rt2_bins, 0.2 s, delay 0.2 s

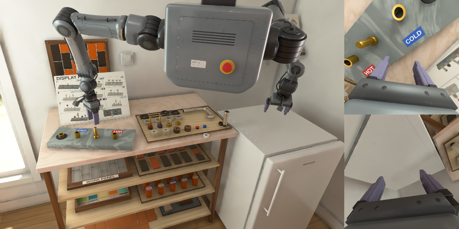R 389 -359 188, 47 0 -88, 0 100 0, 94. L 156 624 88, -2 -2 -100, 57 82 -3, 65. Base. Camera -861 -42 766, 86 18 -48, 23 -97 4

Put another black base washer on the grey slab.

0 128 128 128 128 128 128 0 155 101 128 129 128 123 79 128 128 128
